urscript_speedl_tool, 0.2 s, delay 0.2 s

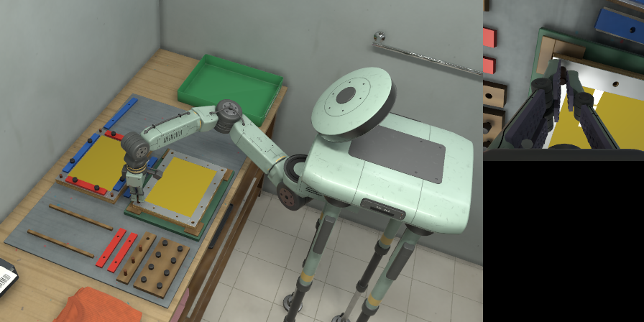R -229 1370 1107, -1 100 0, 10 0 100, 6. Base. Camera 1457, 7 72 69, 100 -10 0

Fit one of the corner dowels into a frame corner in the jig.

speedl(in_tool([0.004, -0.012, -0.001, 0.00, 0.00, 0.00]), a=5)
rq_move(255)
set_base([0.000, 0.000, 0.00])
